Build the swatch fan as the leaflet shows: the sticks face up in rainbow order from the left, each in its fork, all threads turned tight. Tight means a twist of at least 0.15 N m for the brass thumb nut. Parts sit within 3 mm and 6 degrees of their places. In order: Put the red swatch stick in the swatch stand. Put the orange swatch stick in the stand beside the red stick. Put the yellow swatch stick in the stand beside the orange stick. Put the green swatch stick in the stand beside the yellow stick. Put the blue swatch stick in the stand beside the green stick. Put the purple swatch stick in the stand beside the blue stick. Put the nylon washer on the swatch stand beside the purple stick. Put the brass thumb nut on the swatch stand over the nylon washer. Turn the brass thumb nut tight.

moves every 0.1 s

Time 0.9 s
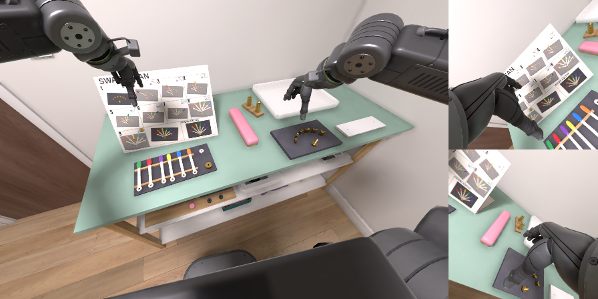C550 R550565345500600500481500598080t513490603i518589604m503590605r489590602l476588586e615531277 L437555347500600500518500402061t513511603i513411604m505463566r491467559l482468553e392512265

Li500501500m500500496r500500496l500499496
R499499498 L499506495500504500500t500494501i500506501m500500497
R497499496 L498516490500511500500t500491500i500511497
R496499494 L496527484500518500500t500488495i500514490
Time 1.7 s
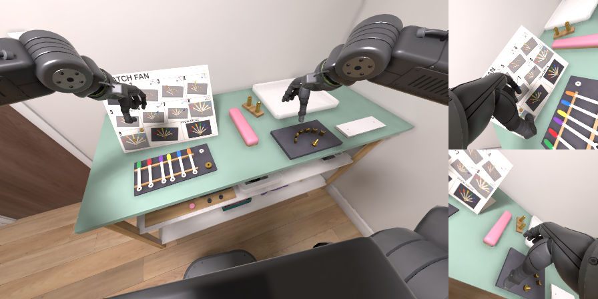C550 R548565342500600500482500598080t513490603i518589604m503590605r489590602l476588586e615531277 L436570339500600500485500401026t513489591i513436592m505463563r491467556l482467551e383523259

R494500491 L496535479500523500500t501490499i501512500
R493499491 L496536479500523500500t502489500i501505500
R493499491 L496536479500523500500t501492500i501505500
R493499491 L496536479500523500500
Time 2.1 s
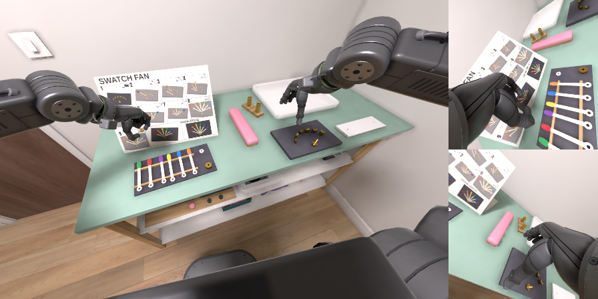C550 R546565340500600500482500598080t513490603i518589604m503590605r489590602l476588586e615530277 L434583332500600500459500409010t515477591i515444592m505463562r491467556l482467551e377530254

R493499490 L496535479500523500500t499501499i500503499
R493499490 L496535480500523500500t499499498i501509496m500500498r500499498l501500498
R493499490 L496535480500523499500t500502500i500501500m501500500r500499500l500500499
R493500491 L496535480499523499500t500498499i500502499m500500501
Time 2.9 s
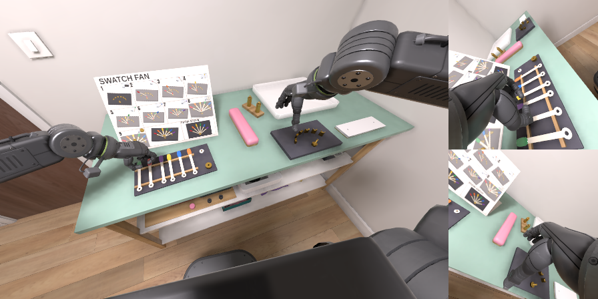C550 R541565334500600500482500598080t513490603i518589604m503590605r489590602l476588586e614529278 L431608319500600500417500444008t514475591i515446592m505464562r492466556l482467550e372544247

R495499493 L497537481500522500500
R495500493 L497535485500517500500
R496499494 L498531490500511500500
R497499495 L499522494
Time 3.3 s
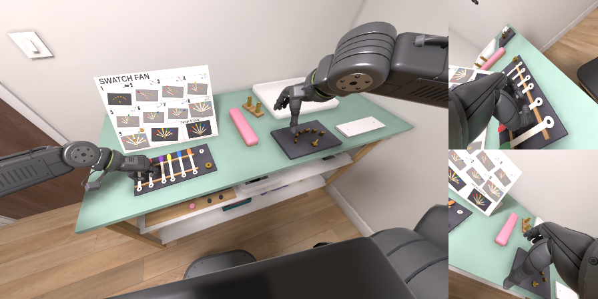C550 R540565332500600500482500598080t513490603i518589604m503590605r489590602l476588586e614528278 L430619314500600500408500460008t514475591i515446592m505464562r492466556l482467550e372550247

L500512497500502500500
hold
hold
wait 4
R501499498 L501498499
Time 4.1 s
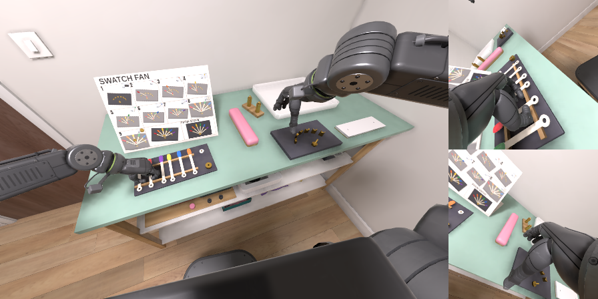C550 R539565332500600500481500598080t513490603i518589604m503590605r489590602l476588586e614528279 L430621314500600500408500461008t514475591i515446592m505464562r492466556l482467550e372551248

hold
hold
R500500498
L500500499
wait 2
L500502499
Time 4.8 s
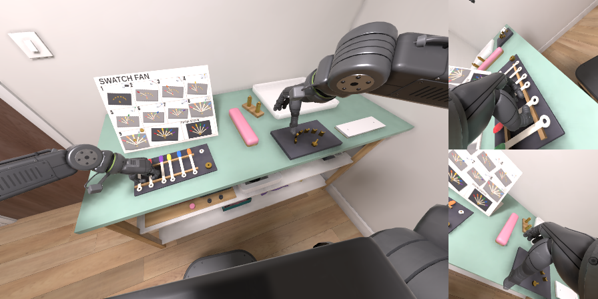C550 R539565332500600500481500598080t513490603i518589604m503590605r489590602l476588586e614528278 L430621314500600500408500461008t514475591i515446592m505464562r492466556l482467550e372551248

L501504499
L501506500
L501507500
L501507500500501501500
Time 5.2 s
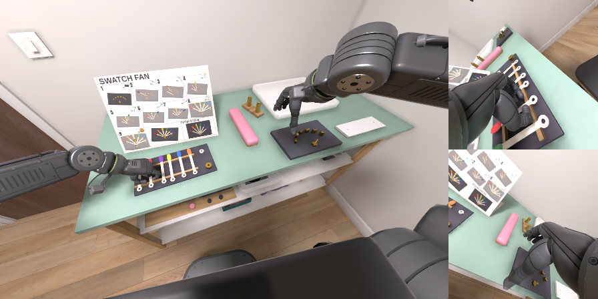C550 R539565332500600500481500598080t513490603i518589604m503590605r489590602l476588586e614528278 L431623314500600500408500461008t514475591i515446592m505464562r492466556l482467550e372552249

L501507500
L501506500
L501506499
L501506499
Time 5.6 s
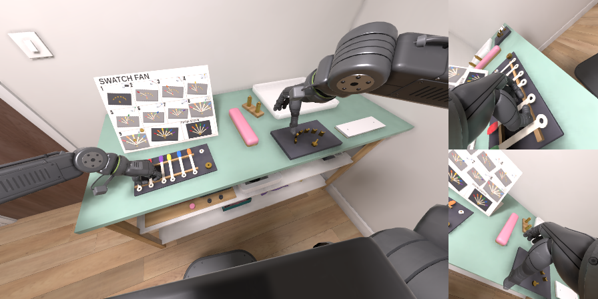C550 R539565332500600500481500598080t513490603i518589604m503590605r489590602l476588586e614528278 L431625314500600500408500462008t514475591i515446591m505464562r492466556l482467550e373552250

L500499499
L500499499t501500500
hold
hold
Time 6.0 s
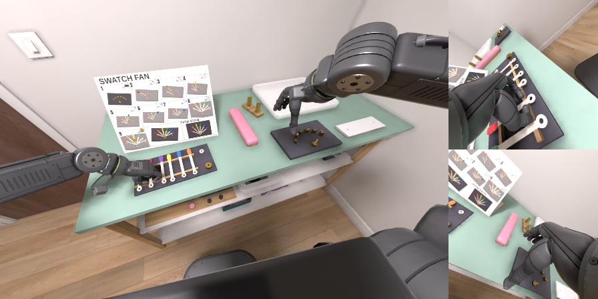C550 R539565332500600500481500598080t513490603i518589604m503590605r489590602l476588586e614528278 L431625314500600500408500462007t514475590i515447591m505464562r492466556l482467550e373552250

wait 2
L500499500
L498498504i500499501
L497497509
L495498514
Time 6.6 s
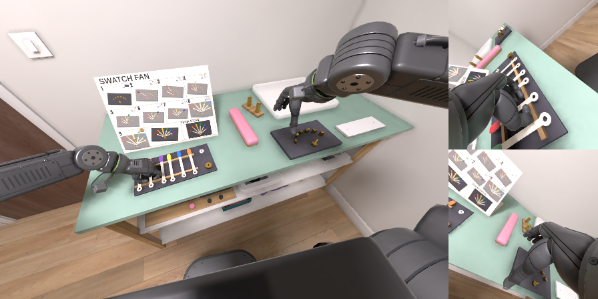C550 R539565332500600500481500598080t513490603i518589604m503590605r489590602l476588586e614528278 L430625316500600500408500462008t515475590i515446592m505464562r492466556l482467550e373552250

L494500516
L495501514i500500499
L497502510
hold
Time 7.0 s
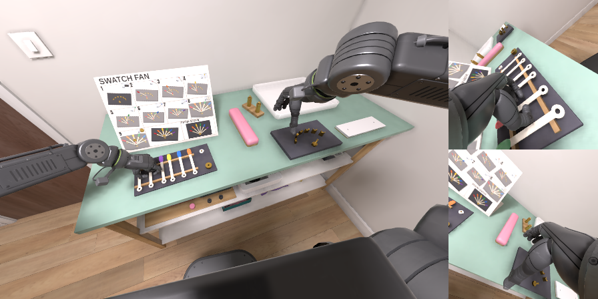C550 R539565331500600500481500598080t513490603i518589604m503590605r489590602l476588586e614528278 L429625321500600500407500462008t515475590i515446591m505464562r492466556l482467550e374553254

hold
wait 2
Lt499496500i500505500
hold
Lt500496500
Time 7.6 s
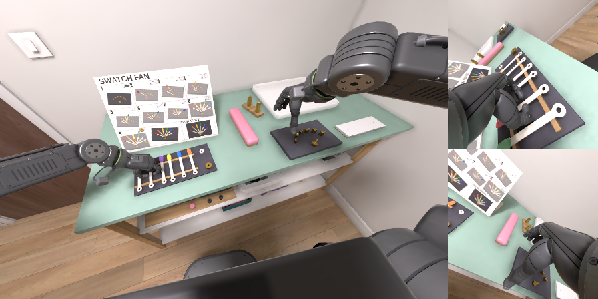C550 R539565331500600500481500598080t513490603i518589604m503590605r489590602l476588586e614528278 L429625321500600500408500462004t514473590i515449592m505464562r492466556l482467550e374553254

Li500505500
Li500505500
Lt500498500i501505500
Lt500500499i500501499
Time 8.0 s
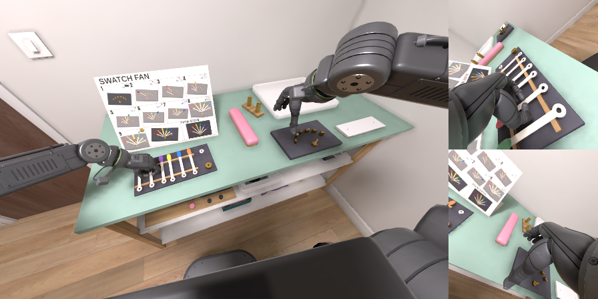C550 R539565331500600500481500598080t513490603i518589604m503590605r489590602l476588586e614528278 L429625321500600500408500462001t515471591i515453592m505464562r492466556l482467550e374553254

Lt501497498i501503498m500500498r500500498l500500498
Lm500500497
Lt501495498i501505498r500500497l501500498
Lt500494498m500500497l501499498
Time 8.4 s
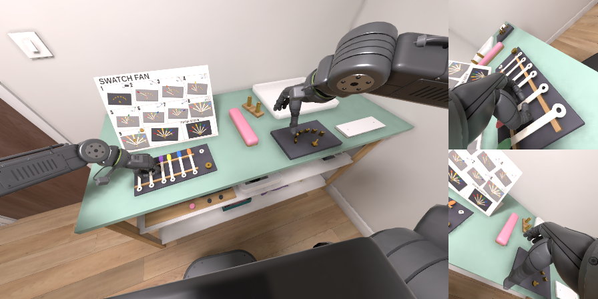C550 R539565332500600500481500598080t513490603i518589604m503590605r489590602l476588586e614528278 L429625321500600500408500462001t515471590i516453592m505464560r492466553l482467548e374553254

Lm500500497r500500498
Lr500500498l500500498
Lm500500497r500500498l500500498
L500499499
L500494499m500500498r500500498l500500498
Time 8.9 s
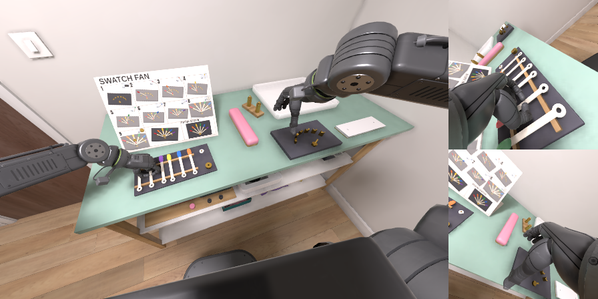C550 R539565332500600500481500598080t513490603i518589604m503590605r489590602l476588586e614528278 L429625321500600500408500462000t515471591i516453592m505463556r492466551l482466546e374553254

L500487499i501505497m500500498r500500498
L500478499
L500470499
L500463499t501495497m500499499r500499499l500499499e498486494
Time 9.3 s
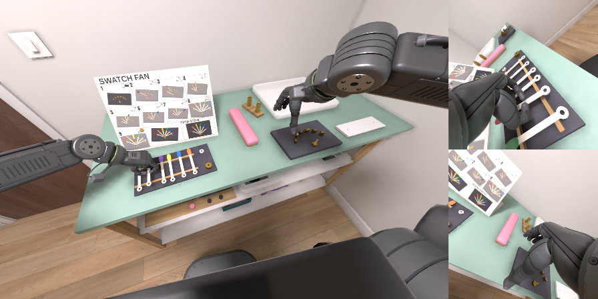C550 R539565331500600500481500598080t513490603i518589604m503590605r489590602l476588586e614528278 L428619321500600500408500462000t514471591i516453592m505463554r492466549l482466544e374551252

L500457500e498485494
L500457500e499483495
L500462499
L501474499r500499499l500499499
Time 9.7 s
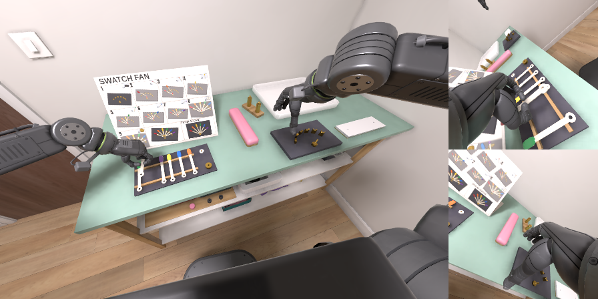C550 R539565331500600500481500598080t513490603i518589604m503590605r489590602l476588586e614528278 L428605321499600500408500462001t515471590i516453592m505462553r492465548l482466543e373546250

hold
hold
L500499499500500499500
hold
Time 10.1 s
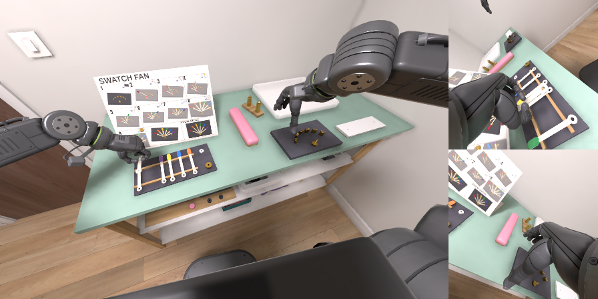C550 R539565332500600500481500598080t513490603i518589604m503590605r489590602l476588586e614528278 L429602321500600500408500462001t515471590i516453592m505462553r492465547l481465543e373545250

hold
hold
B501497497
B504488488
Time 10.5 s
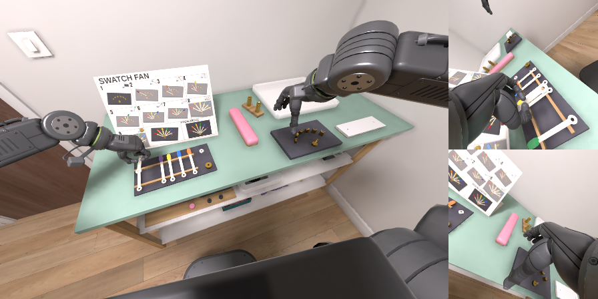C550 R539565332500600500481500598080t513490603i518589604m503590605r489590602l476588586e614528278 L429602321500600500408500462001t515471590i516453592m505462553r492465547l481465543e373545250

B508475475
B512462461
B515451450
B517442442
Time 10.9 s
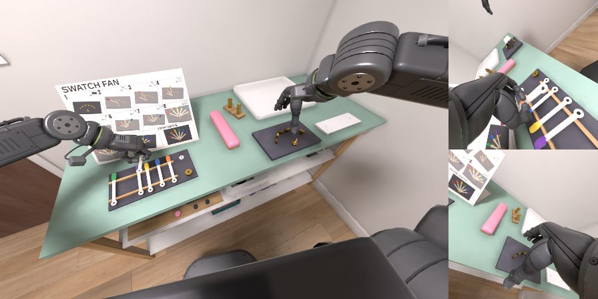C550 R540565332500600500482500598080t513490603i518589604m503590605r489590602l476588586e615528278 L429602321501600500408501462001t515471590i516453592m505462553r492465547l481465543e374545250

B518438438
B518437438
B517440440
B515446446
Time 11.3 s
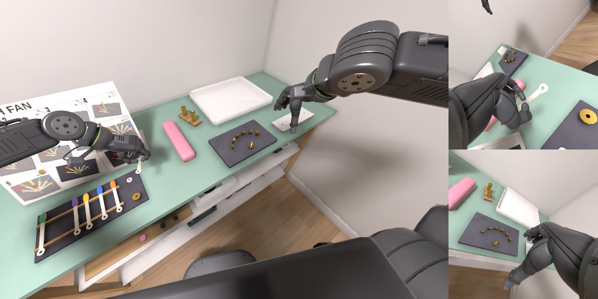C550 R539565331500600500481500598080t513490603i518589604m503590605r489590602l476588586e613528278 L428602321500600500408500462001t515471590i516453592m505462553r492465547l481465543e372545249

B513456454
B510467466
B507480480
hold
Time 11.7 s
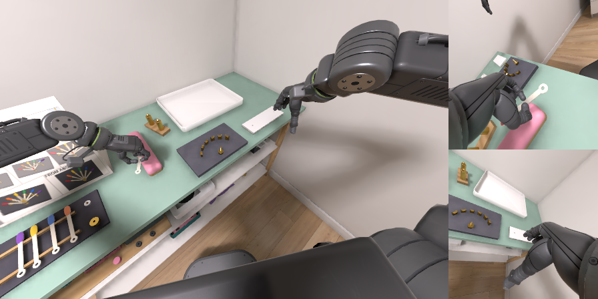C550 R539565331499600500481500598080t513490603i518589604m503590605r489590602l476588586e612528278 L428602320500600500408500462001t515471590i516453592m505462553r492465547l481465543e371545248

hold
Lt502495498r500499499
hold
hold
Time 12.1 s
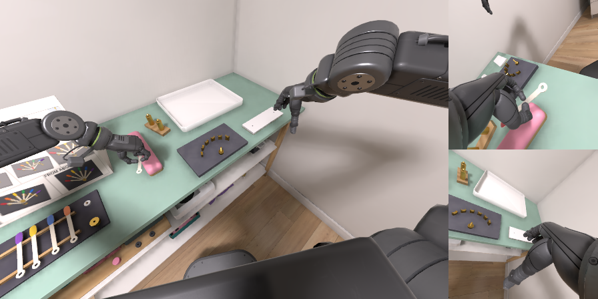C550 R539565332500600500481500598080t513490603i518589604m503590605r489590602l476588586e614528279 L429602321501600500408501462001t515471591i516453592m505462553r492464547l481465542e373545250

hold
hold
hold
L506499502500495500500
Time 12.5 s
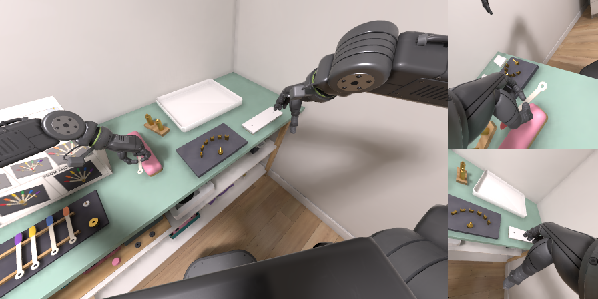C550 R539565331500600500481500598080t513490603i518589604m503590605r489590602l476588586e614528278 L429602321500600500408500462001t516471591i516453592m505462553r492464547l481465542e373545249

L515499505500489500500
L524500509500483500500
L528500511500480500500
L530499512501478500500
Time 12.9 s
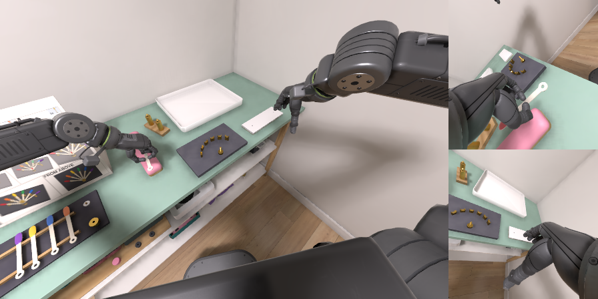C550 R539565332500600500481500598080t513490603i518589604m503590605r489590602l476588586e614528278 L435602324500600499415500447001t516471591i516453592m505462553r492464546l481465542e374543253

L531499512501477500500
L532499512501477500500e515481525
L532499512500476500500
L532499512500476500500
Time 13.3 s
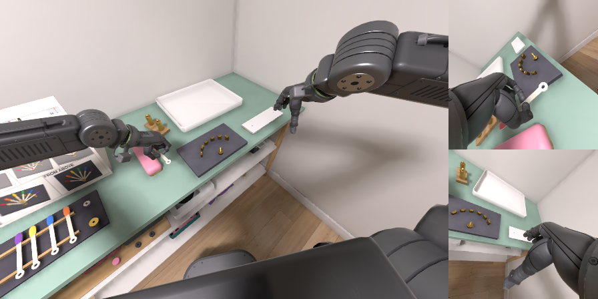C550 R539565332500600500482500598080t513490603i518589604m503590605r489590602l476588586e614528278 L445602328500600500432500427001t516471591i516453592m505462553r492464546l481465542e379538261

L532499512500476500500
L532499512501477500500
L532499512501477500500
L531500512501476500500
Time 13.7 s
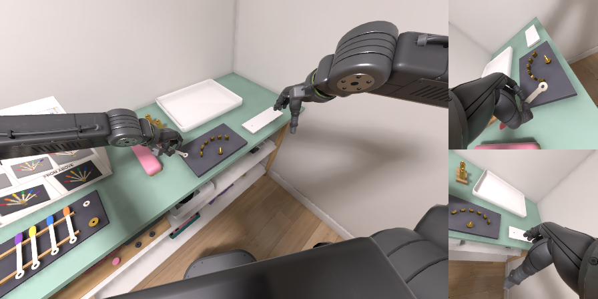C550 R539565331500600500482500598080t513490603i518589604m503590605r489590602l476588586e614528278 L456602333499600499455499411001t516471591i516453592m505462553r492464546l481465542e386535271

L531500512501476499500e531499533
L531503512501476499500
L531505512501476500500
L532509512501477500500
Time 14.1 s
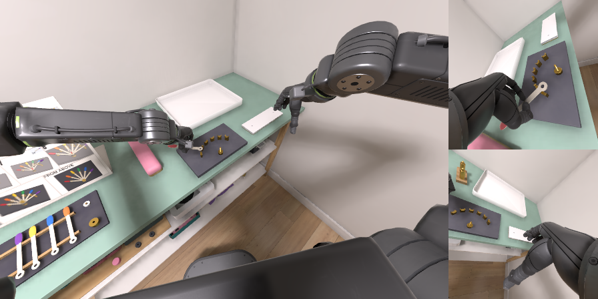C550 R539565331500600500482500598080t513490603i518589604m503590605r489590602l476588586e613528278 L465603337500600499478499403001t516471591i516453592m505462553r492464546l481465542e397536282

L532512512501477500500
L531515512501477500500e547510530
L530515512501477500500e548504526
L525516510501481500500e546500521
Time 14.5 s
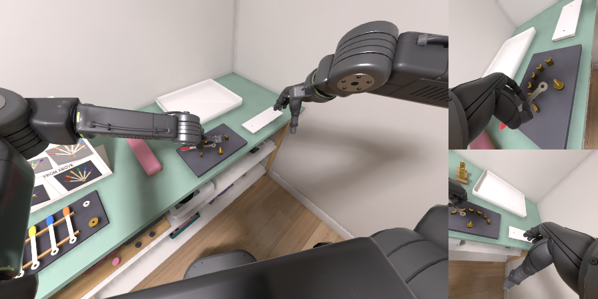C550 R539565331500600500482500598080t513490603i518589604m503590605r489590602l476588586e613528278 L477608342500600500508500400001t516471591i516453592m505462553r492464546l481465542e412538293

L519515507501485500500e536502515
L511511503e523503509
L504506501500496500500
hold
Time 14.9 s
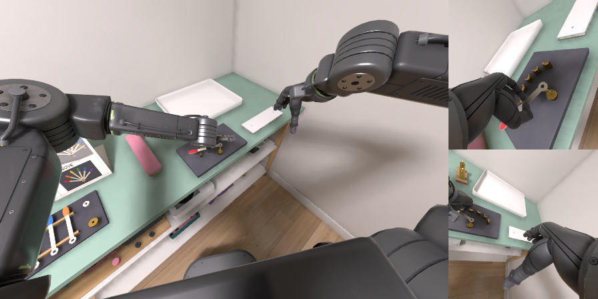C550 R539565331500600500482500598080t513490603i518589604m503590605r489590602l476588586e613528278 L483612344500600500522500402001t516471591i516453592m505462553r492464546l481465542e421538296

L499500499
hold
hold
L499503500501502500500
L498506502
